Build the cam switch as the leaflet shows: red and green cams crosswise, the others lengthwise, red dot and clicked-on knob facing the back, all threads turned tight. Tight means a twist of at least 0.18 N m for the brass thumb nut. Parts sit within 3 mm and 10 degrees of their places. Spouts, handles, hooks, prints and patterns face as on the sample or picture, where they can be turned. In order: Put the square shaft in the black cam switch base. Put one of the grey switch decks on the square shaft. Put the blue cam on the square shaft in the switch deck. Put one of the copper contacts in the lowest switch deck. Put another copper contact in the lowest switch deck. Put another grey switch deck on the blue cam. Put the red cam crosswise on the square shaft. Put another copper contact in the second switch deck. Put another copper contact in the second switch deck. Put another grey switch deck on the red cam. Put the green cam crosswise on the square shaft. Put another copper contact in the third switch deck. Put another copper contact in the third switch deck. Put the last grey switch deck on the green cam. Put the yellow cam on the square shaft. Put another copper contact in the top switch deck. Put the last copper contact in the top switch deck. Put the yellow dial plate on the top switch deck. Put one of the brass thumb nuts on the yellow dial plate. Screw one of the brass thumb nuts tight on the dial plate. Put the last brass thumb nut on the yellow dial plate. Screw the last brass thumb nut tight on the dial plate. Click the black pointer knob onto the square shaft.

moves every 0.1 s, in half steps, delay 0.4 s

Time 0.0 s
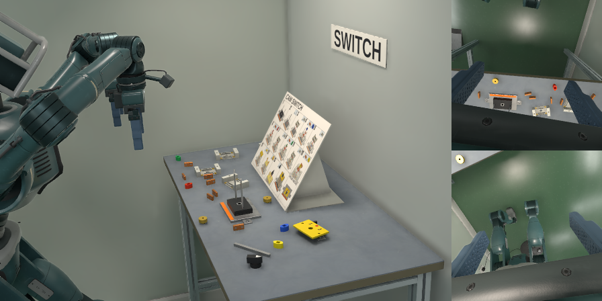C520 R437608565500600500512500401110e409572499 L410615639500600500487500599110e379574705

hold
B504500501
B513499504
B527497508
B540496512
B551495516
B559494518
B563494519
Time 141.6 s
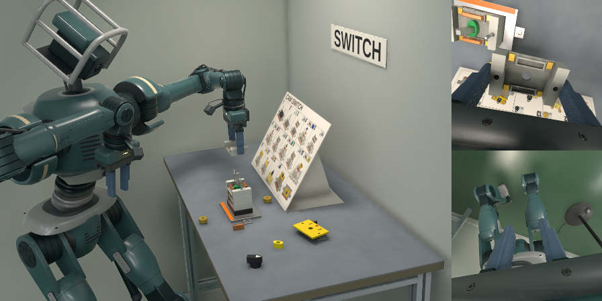C520 R419643568486599509442499419033e378592507 L495653662500600500475500597088e470613735

L498524467
L500526485
L501518498
hold
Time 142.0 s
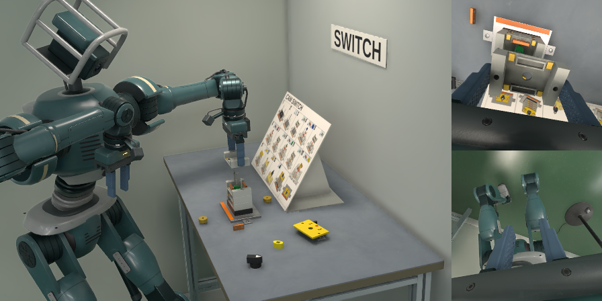C520 R419643568486599509442499418033e378592507 L494654641500600501474499597088e488614715

hold
hold
L498500501500502500500
L498502501
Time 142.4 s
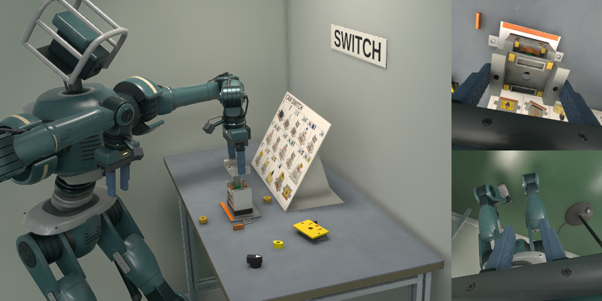C520 R419643568486598509442499418033e378592507 L494658638500600500473500596088e490616712

L500508500
L500512500
L501516502
L501516502
L500516500
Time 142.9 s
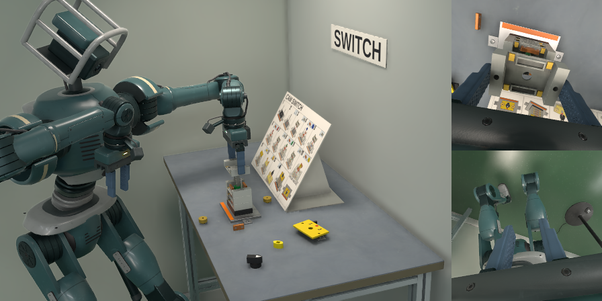C520 R419643568486598509442499419033e378592507 L494659638501600500474500597088e490616712

L500518500
L500518500
L500516500
L500516500
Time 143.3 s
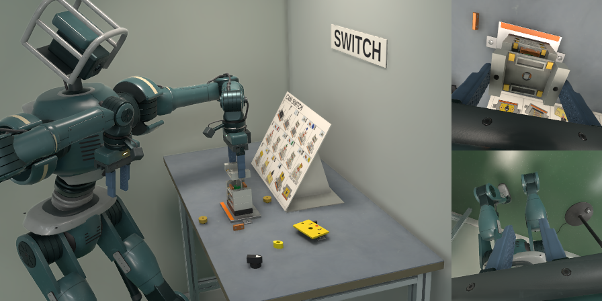C520 R419643568486598509442499419033e378592507 L494662638500600500474500597088e490617713

L500514500
L500514500
hold
hold
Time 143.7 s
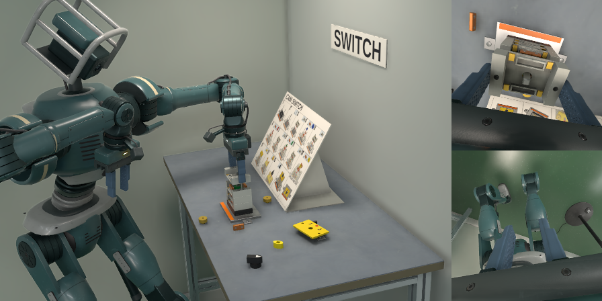C520 R419643568486599509442499419033e378592507 L494665638501600500474500597088e490618713

hold
hold
hold
hold
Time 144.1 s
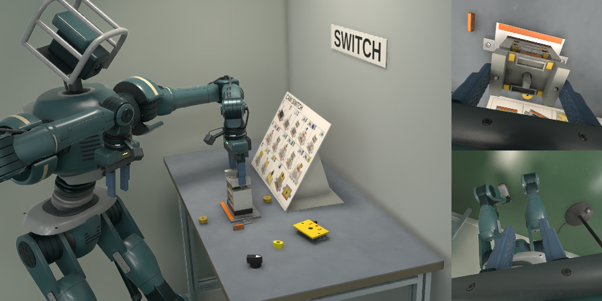C520 R419643568485598509442499419033e378592507 L494667638500600500474500597088e490619713

L500498500
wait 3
L500506500
L500512500
L500514500
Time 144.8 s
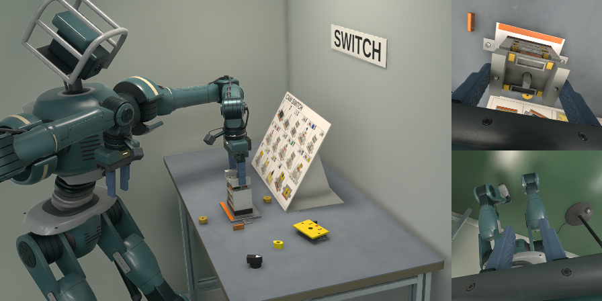C520 R419643568486598509442499419033e378592507 L494667638500600500474500597088e490619713

L500512500
L500510500
L500508500
hold
hold
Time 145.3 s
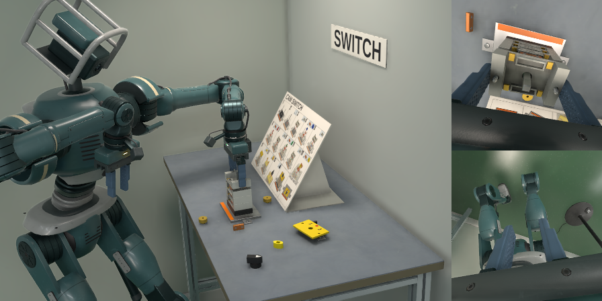C520 R419643568486598509442499419033e378592507 L494669638500600500474500597088e490619713

hold
L500500500500500500510
L500500500500500500507
hold
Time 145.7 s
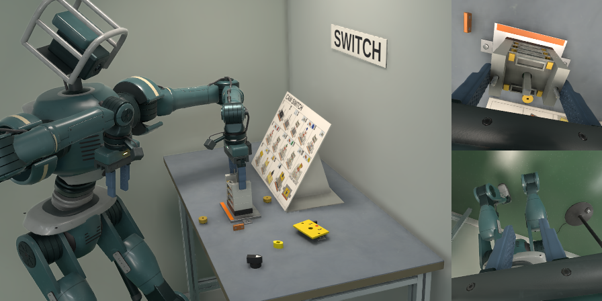C520 R419643568486598509442499419033e378592507 L494671638500600500474500597088e490620713

hold
L500494500
L500482500
L499462498
L501442496500502500500
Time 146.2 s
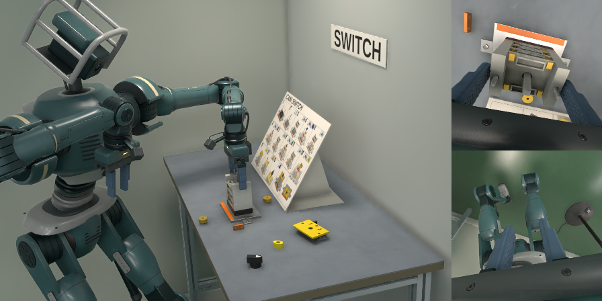C520 R419643568486598509442499419033e378592507 L494671638500600500474500597095e490620713

L500436485500504500460e513478479
L498446467500508500460
L495466443500516500460
L493482416501524502460
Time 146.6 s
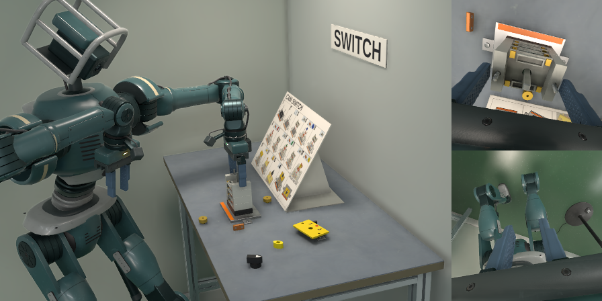C520 R419643568486598509442499419033e378592507 L494667638500600500474500597095e490619713

L497498394500530500460
L504512384500532500466
L519526385500534500500e522508393
L539540394498536501500e511512400
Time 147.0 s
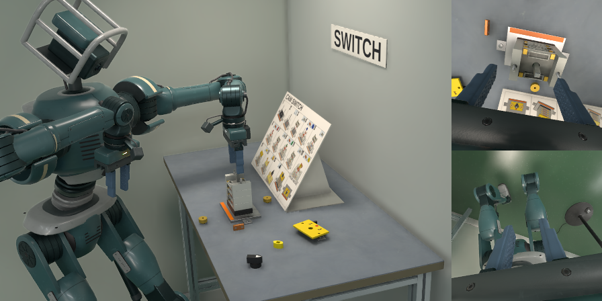C520 R419643568486599509442499419033e378592507 L494656632501600500480500598074e494615705

L557552405498536499500e504518417
L569562418499534498500e499524421
L576566427499534498500e495520428
L575568431498532501500
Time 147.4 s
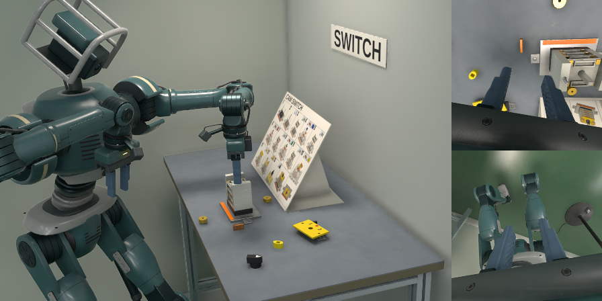C520 R419643568486599509442499419033e378592507 L495657609500600501503499600038e500617682

L565564440498528499500
L550564458499520498500
L532558476499512498500
L517544488
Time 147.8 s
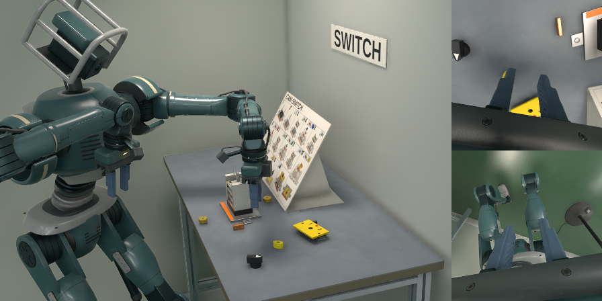C520 R419643568486599509442499418033e378592507 L508668591500600501528499596031e501620665

L508526498498502499500
L502510499
hold
hold
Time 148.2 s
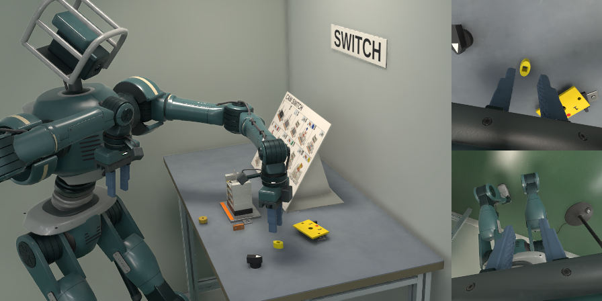C520 R419643568486599509442499418033e378592507 L518681581500600500542500591031e498625653

hold
hold
L500502500
hold
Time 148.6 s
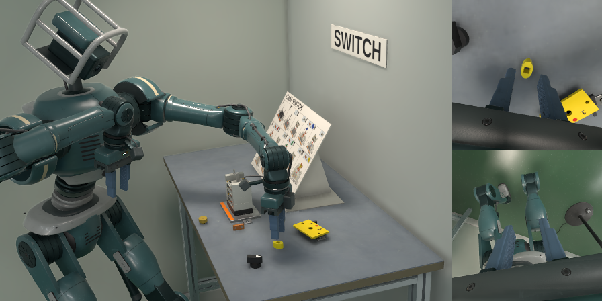C520 R419643568486598509442499419033e378592507 L519684580500600499543501590031e497627653

L500502500
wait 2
L501510502502500499500
L501522502
L500532500
L500532500
L500524500
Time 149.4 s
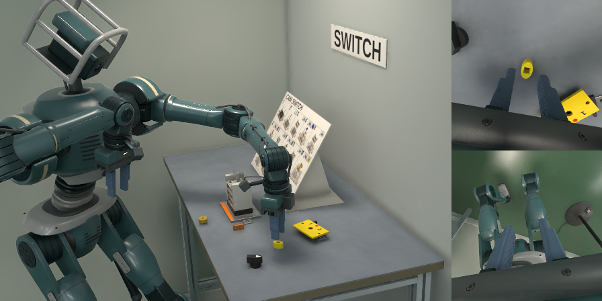C520 R419643568486598509442499419033e378592507 L519684580500600499543501590031e497627653

L501514502
hold
hold
hold
